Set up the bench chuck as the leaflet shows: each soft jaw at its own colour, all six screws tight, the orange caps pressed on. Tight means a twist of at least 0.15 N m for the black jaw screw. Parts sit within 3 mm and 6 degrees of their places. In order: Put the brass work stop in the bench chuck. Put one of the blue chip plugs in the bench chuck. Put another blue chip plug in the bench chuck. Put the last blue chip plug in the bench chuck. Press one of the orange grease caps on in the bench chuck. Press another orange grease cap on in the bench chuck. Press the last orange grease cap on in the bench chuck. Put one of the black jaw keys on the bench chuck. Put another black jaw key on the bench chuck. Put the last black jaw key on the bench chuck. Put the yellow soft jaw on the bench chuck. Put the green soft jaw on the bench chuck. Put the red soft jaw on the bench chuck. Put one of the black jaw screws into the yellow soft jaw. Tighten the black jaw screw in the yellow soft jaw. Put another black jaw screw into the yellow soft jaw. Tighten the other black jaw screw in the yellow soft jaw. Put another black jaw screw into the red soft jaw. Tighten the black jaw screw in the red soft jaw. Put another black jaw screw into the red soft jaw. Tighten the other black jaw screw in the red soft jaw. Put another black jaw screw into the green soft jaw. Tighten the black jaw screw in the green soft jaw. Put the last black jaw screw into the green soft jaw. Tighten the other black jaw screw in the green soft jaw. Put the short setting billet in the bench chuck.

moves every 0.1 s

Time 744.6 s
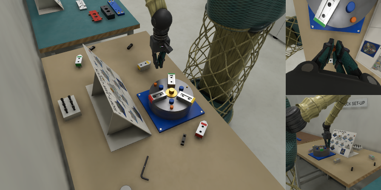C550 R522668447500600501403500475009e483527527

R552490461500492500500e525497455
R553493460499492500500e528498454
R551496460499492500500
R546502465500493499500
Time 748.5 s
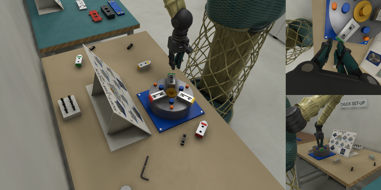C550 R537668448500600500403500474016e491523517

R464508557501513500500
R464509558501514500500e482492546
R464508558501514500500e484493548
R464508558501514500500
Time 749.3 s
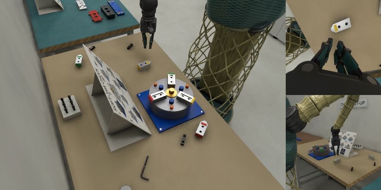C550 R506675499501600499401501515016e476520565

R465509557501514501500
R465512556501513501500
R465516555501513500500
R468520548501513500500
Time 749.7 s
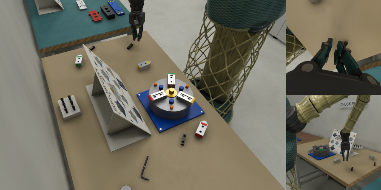C550 R491681525501600499406501535016e475524592

R474523540501512501500
R483522525501508501500
R492517512501505501500
R497509504
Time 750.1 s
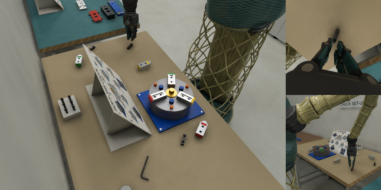C550 R483690537501600500412501547016e473531602

hold
hold
hold
R500500499500500500514
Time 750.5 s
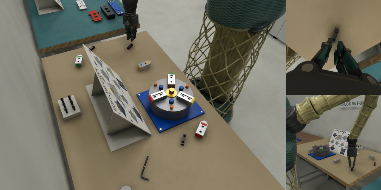C550 R483690537500600500412500548016e473531602

hold
hold
hold
hold
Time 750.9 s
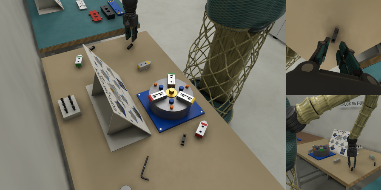C550 R483691537500600500412500548030e473531602

R499501497
R497503493
R496507489
R495511486500501500500
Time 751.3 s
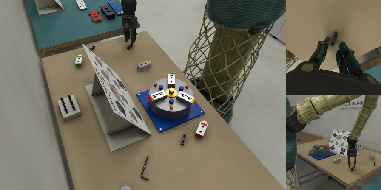C550 R481693534500600500412500548030e472533598

R496516489
R498517494
R499514498
R500509499
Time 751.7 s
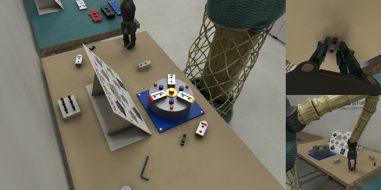C550 R480700531501600500413500549030e469538592

R501504499
hold
hold
hold
R500500500500501500470
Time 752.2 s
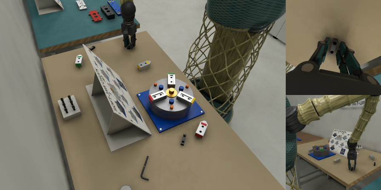C550 R480700531500600500413500548030e468539592

hold
hold
hold
hold
hold
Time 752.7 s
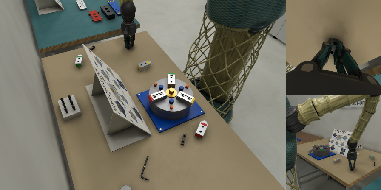C550 R480701531500600500413500549014e468540592

R501493499
R503485496
R510481483500498500500
R518479469501497500500
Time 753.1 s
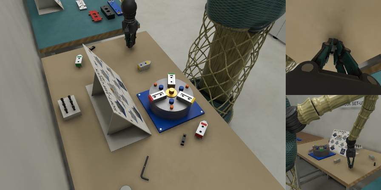C550 R483694526500600500412500548014e470536591

R524478457501496500500
R528479450500495500500
R530480449500494500500
R530481449500493500500
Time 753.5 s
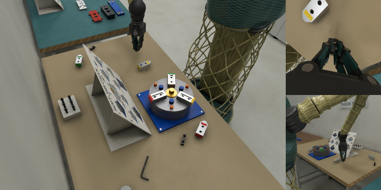C550 R495685505500600501408499540014e471529572

R529481447499493500500
R529481447499494500500
R529481447500494499500
R529482447500493499500
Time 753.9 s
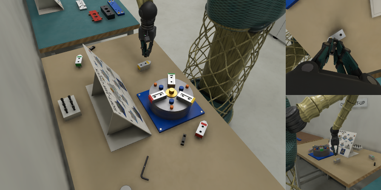C550 R507677481500600501405499531014e476525550

R529482448499493500500
R530482448499493500500
R529483447499493500500
R529483447500494500500
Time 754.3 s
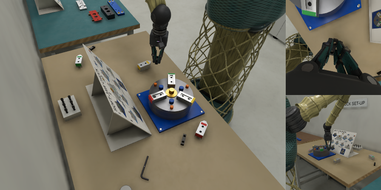C550 R520669457499600501402499521014e483523532

R529485447500494500500
R529489447499493500500
R527497452499494499500
R522503461499495499500
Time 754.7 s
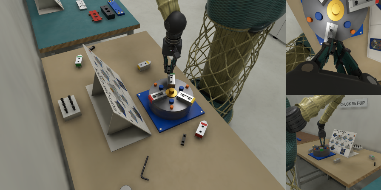C550 R532666435500600501401500512014e490526515

R513509476499496500500
R505512489
R502508496499499500500
hold
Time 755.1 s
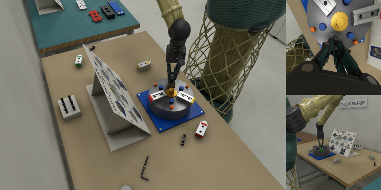C550 R535670430500600500400500508014e492530507

hold
hold
R499502501498500495500
R499504501496500489500
R497504501495501487500
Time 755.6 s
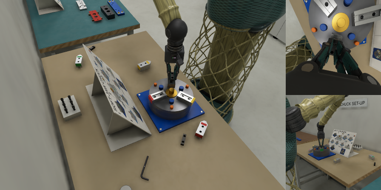C550 R535671430507600497401507508013e487535512

R496503502495501488500
R499503501497500492500
R500503500
R499502502
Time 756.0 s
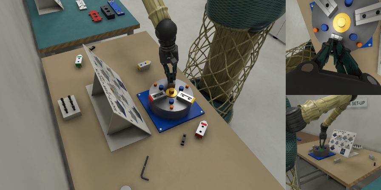C550 R534672431519598493402520508014e480542520

R498501504500500501500
R499502503503500507500
R502503500505500513500
R503505497506500514500
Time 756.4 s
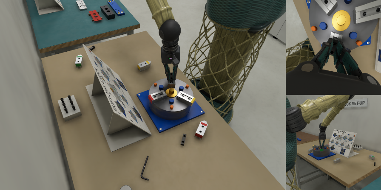C550 R534673432510599496401510509014e485537514

R503506497504499511500
R501505498502499506500
hold
hold
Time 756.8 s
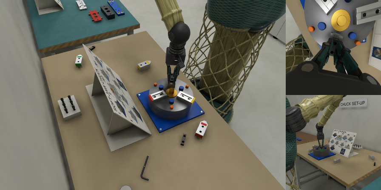C550 R535673431500600501400500509014e492533506

R499500500
R500496500
R500492500
R500491500
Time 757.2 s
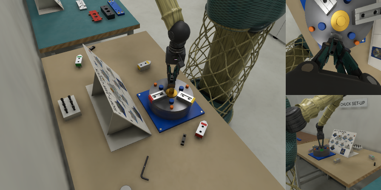C550 R535672430499600501400499508014e492531507

R501494500
hold
hold
R500500500
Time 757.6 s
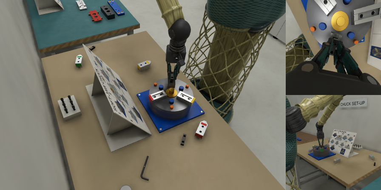C550 R535670430499600501400499508014e492531507

R500500501500500501500
R500501501502501505500
R501502500504501510500
R503503499505500513500
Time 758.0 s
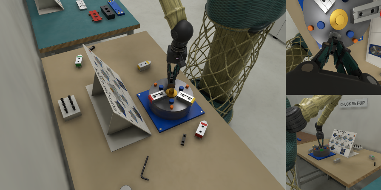C550 R535671431492600504401492509014e497528503

R505503498504499512500
R503503499503500508500
R500503500
R501502498500500500500
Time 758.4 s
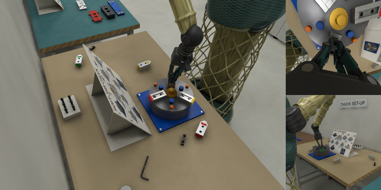C550 R536672430480598508402479508013e506526494

R503501496499500498500
R501501498497500493500
R498502499494500487500
R497503501494500486500
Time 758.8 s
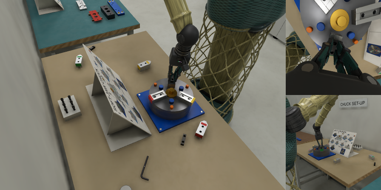C550 R536673430490599505401490509013e499529500

R497504501495500490500
R499503500498500495500
R500501500
hold
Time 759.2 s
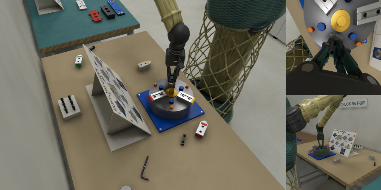C550 R535674430500600501400500509013e492533506

hold
hold
R500500500499500500516
hold
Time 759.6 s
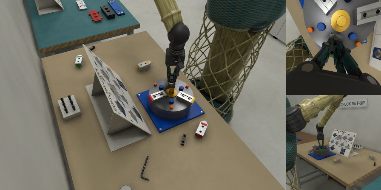C550 R535674430500600500400500509018e492533506

hold
hold
hold
hold
R500492500
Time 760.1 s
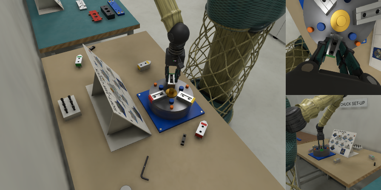C550 R535674430500600500400500509030e492533506

R498484502
R488480511501501500500
R477481522501503500500
R464488532500504500500e483487540
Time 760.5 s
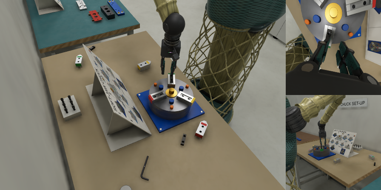C550 R527666437499600500401499512030e489528515

R455497540500505500500e479492546
R452503542500506500500e478498548
R452508543500507500500e479501548
R452510543500507500500e481503547
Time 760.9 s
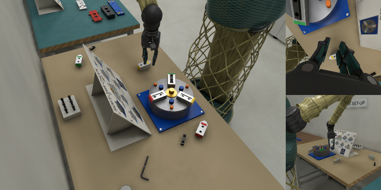C550 R506668456500600499402500521030e480526536

R452510543501507500500e483505546
R452510542501507500500e485507545
R452511542501507500500
R452511542500506500500
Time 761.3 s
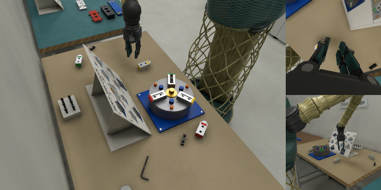C550 R485673475501600500405501531030e473529557

R452511542500506501500
R452510542501507501500
R452510541501507501500
R453510541500507501500
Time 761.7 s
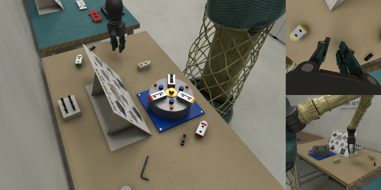C550 R464678494500600500409500541030e469535578

R452511542500507501500
R452511543501507500500
R452511542501507500500
R452512541500507501500
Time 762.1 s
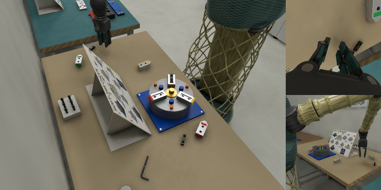C550 R442683514501600500414501550030e468542596

R454513540500506501500
R459513537500506501500
R464513531501506501500
R475511521501504501500
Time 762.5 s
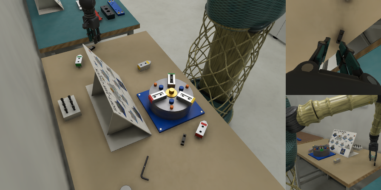C550 R425689529501600500418500558030e468549607

R487509512500502500500
R495505504500501501500
hold
hold
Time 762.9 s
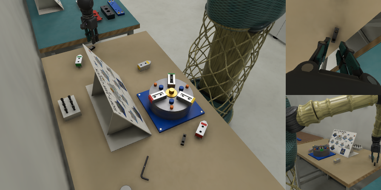C550 R423691531500600500419500559030e468552608

hold
hold
hold
R501499499
hold
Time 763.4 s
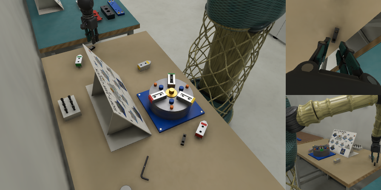C550 R423691531500600500419500559030e468551608

hold
hold
R499500497
R497503493
R494507489
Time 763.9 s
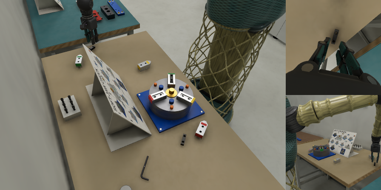C550 R422691530500600500419500559030e467552606

R493511487500499500500
R494515490
R497517494500499500500
R499514497
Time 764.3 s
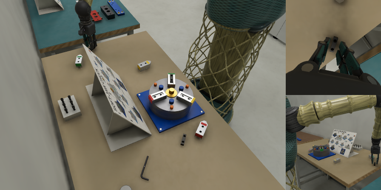C550 R419698526500600500419500558030e465556599

R500509499
R500504500
hold
hold
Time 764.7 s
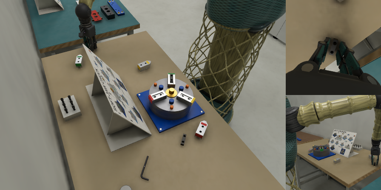C550 R419701525500600500418500558030e464558598

R501500500500500500470
hold
hold
hold
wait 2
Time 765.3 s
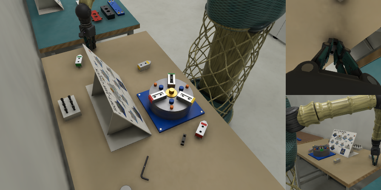C550 R419701525500600500418500558014e464558598

R502492498
R505484494500498500500
R515480482500493500500
R527480468500487500500
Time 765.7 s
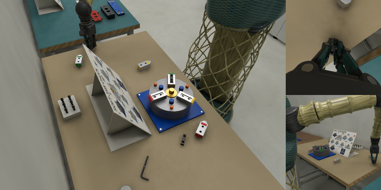C550 R422696522500600500416500554014e465555598

R536480457501480500500e500483473
R541481451501473500500e500484468
R543483450500469500500e500488468
R542484450499468499500
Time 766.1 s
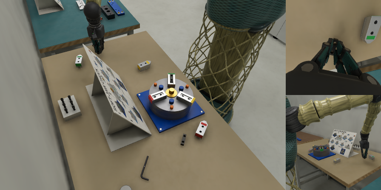C550 R439688501500600501402499518014e465548585

R542484450500468499500
R542485450500468500500
R543486449500468500500
R542485449500468500500
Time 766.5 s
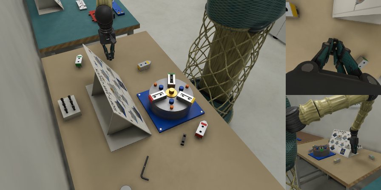C550 R457681479500600501405500469014e466544569

R542485450500468500500
R542485450499468499500
R542485450499468499500
R542485449500468500500
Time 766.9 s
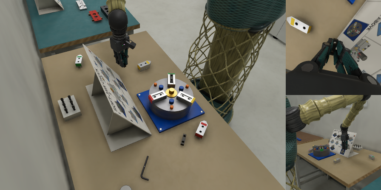C550 R475675457500600501431500427014e469543551

R542485449500468500500
R542485449500468500500
R541486450499468500500
R542487450499468500500
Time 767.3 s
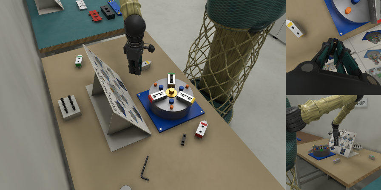C550 R493668434499600501474501403014e474544532

R542489450499468500500e518505456
R542492450500469500500e520508455
R538498454500471500500e519513458
R532506461499473500500e517515464
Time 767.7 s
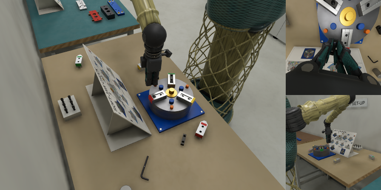C550 R511665412499600501522501402014e482548512

R520512476499480500500
R509513489499488500500
R503508497499495500500
hold
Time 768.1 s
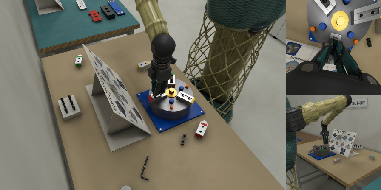C550 R517670405499600500542500409014e485553505

R500500500500500500500
hold
R500500500501500500500
R500502501506500501500
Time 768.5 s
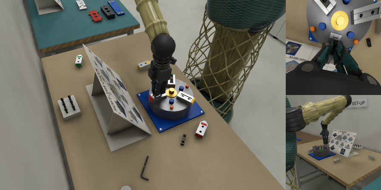C550 R517670405499600501542501409014e486553504

R501505500511500501500
R502505498513500502500
R501504496513500502500
R500503498508500502500
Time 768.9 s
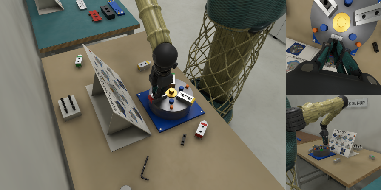C550 R517672404498598518542518411014e491557495

R500503499
R499501498
R499500496499500500500
R499502498493500499500
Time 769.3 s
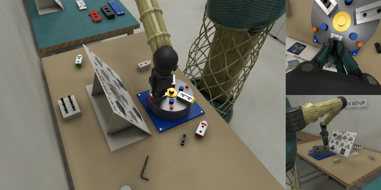C550 R517673403497598521542520411014e493558493

R499503501486500498500
R499504503485500497500
R500505503489500498500
R501504501494500499500
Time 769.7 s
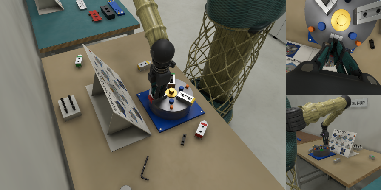C550 R517674405500600502542502409014e486556503

hold
hold
hold
R500500500500500500516
